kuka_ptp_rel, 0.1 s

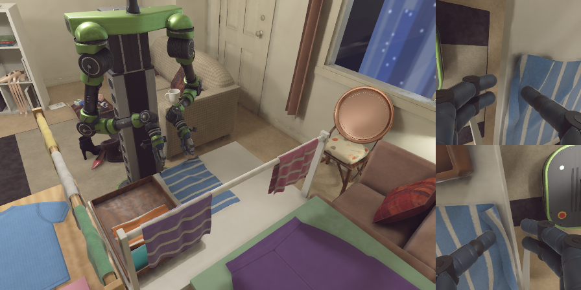R joints -46 -24 135 -38 -76 -130, 342 -70 60, 20 0 -98, -98 9 -20, 28, tips 0 -23 146, 12 22 147, -12 23 147. L joints -52 -38 131 -61 -57 -109, 337 110 38, 47 0 -88, 88 2 47, 28, tips 0 23 145, 12 -22 147, -12 -22 146. Torso joints 551. Base. Camera 1385 -536 1004, -63 50 -59, 60 80 5

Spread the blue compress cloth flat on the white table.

R: PTP_REL {A1 1.02, A2 1.41, A3 0.00, A4 1.24, A5 -1.42, A6 -1.85}
R: GRIP(28.7)
L: PTP_REL {A1 2.67, A2 1.85, A3 1.56, A4 5.69, A5 -2.46, A6 -6.11}
L: GRIP(28.1)
